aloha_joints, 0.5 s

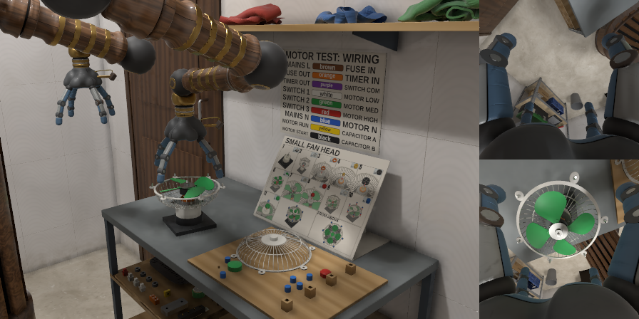R joints 15 70 -99 91 69 -82 -108, 612 84 193, 0 0 -100, -99 -13 0, 195, tips 0 -123 171, 127 0 168, 0 126 168, -125 0 169. L joints -18 70 87 106 -71 -98 3, 561 562 324, 0 0 -100, 0 -100 0, 195, tips 0 110 179, 110 0 179, 0 -110 179, -110 0 179. Torso joints 536. Base. Camera -330 -930 634, 73 62 -28, 64 -77 -1
[-0.307, 1.220, 1.516, 1.858, -1.243, -1.718, 0.054, 1.00, 0.000, 0.110, 0.179, 0.110, 0.000, 0.179, 0.000, -0.110, 0.179, -0.110, 0.000, 0.179, 0.263, 1.216, -1.732, 1.595, 1.204, -1.425, -1.889, 1.00, 0.000, -0.123, 0.171, 0.127, 0.000, 0.168, 0.000, 0.126, 0.168, -0.125, 0.000, 0.169, 0.536, 0.000, 0.000, 0.000]

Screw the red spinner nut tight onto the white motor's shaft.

[-0.307, 1.219, 1.517, 1.858, -1.242, -1.717, 0.055, 1.00, 0.000, 0.110, 0.179, 0.110, 0.000, 0.179, 0.000, -0.110, 0.179, -0.110, 0.000, 0.179, 0.411, 1.228, -1.773, 1.708, 1.196, -1.426, -1.916, 0.99, 0.000, -0.108, 0.179, 0.105, 0.000, 0.179, 0.000, 0.104, 0.178, -0.103, 0.000, 0.178, 0.537, 0.000, 0.000, 0.000]
